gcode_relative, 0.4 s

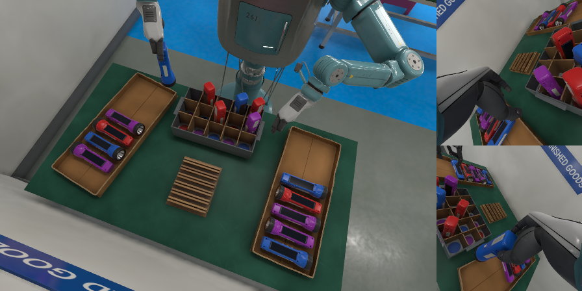R 460 -259 1108, -3 -4 -100, 91 41 -5, 22, tips 14 22 124, 16 72 125, 6 45 63. L 501 178 980, 8 -1 -100, -90 44 -8, 30, tips 15 -16 124, 15 -78 126, 7 -44 73. Base. Camera 910 66 1642, -37 -9 -93, -33 94 5

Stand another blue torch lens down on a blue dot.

T1 G91 G1 X-29.5 Y66.5 Z-0.9 A1.1 B0.9 C11.0 S7.3
T2 G91 G1 X51.5 Y55.7 Z-40.5 A-1.9 B-2.8 C10.8 S30.3
